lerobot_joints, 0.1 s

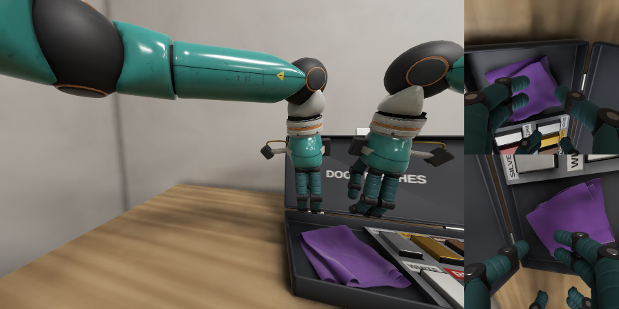R joints 78 63 -61 105 -108 79 70, 537 -202 129, 32 5 -94, -93 19 -31, 28, tips 0 -23 146, 12 22 146, -12 22 147. L joints 98 20 -73 70 -101 76 60, 538 -103 125, 22 -16 -96, 95 -19 25, 28, tips 0 24 146, 12 -22 146, -12 -22 147. Torso joints 473. Base. Camera 200 13 266, 98 14 -14, 14 -99 0
{"right_j1.pos": 78.0, "right_j2.pos": 62.7, "right_j3.pos": -60.9, "right_j4.pos": 104.9, "right_j5.pos": -107.6, "right_j6.pos": 79.4, "right_j7.pos": 70.1, "right_grip.pos": 22, "right_thumb_x.pos": 0.0, "right_thumb_y.pos": -23.5, "right_thumb_z.pos": 145.6, "right_index_x.pos": 11.5, "right_index_y.pos": 22.0, "right_index_z.pos": 146.4, "right_middle_x.pos": -11.5, "right_middle_y.pos": 22.0, "right_middle_z.pos": 146.5, "left_j1.pos": 98.3, "left_j2.pos": 19.5, "left_j3.pos": -73.1, "left_j4.pos": 70.4, "left_j5.pos": -100.9, "left_j6.pos": 76.3, "left_j7.pos": 59.8, "left_grip.pos": 23, "left_thumb_x.pos": 0.0, "left_thumb_y.pos": 23.5, "left_thumb_z.pos": 145.7, "left_index_x.pos": 11.5, "left_index_y.pos": -21.6, "left_index_z.pos": 146.4, "left_middle_x.pos": -11.5, "left_middle_y.pos": -22.4, "left_middle_z.pos": 147.0, "t1.pos": 473.4, "forward.pos": 0.0, "left.pos": 0.0, "turn_left.pos": 0.0}

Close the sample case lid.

{"right_j1.pos": 79.3, "right_j2.pos": 64.0, "right_j3.pos": -59.6, "right_j4.pos": 104.6, "right_j5.pos": -106.2, "right_j6.pos": 80.0, "right_j7.pos": 68.3, "right_grip.pos": 30, "right_thumb_x.pos": 0.0, "right_thumb_y.pos": -30.5, "right_thumb_z.pos": 145.6, "right_index_x.pos": 11.5, "right_index_y.pos": 29.0, "right_index_z.pos": 146.4, "right_middle_x.pos": -11.5, "right_middle_y.pos": 29.0, "right_middle_z.pos": 146.5, "left_j1.pos": 97.8, "left_j2.pos": 22.2, "left_j3.pos": -73.3, "left_j4.pos": 76.8, "left_j5.pos": -101.5, "left_j6.pos": 76.9, "left_j7.pos": 63.5, "left_grip.pos": 29, "left_thumb_x.pos": 0.0, "left_thumb_y.pos": 29.5, "left_thumb_z.pos": 145.7, "left_index_x.pos": 11.5, "left_index_y.pos": -28.6, "left_index_z.pos": 146.4, "left_middle_x.pos": -11.5, "left_middle_y.pos": -28.4, "left_middle_z.pos": 147.0, "t1.pos": 473.4, "forward.pos": 0.0, "left.pos": 0.0, "turn_left.pos": 0.0}
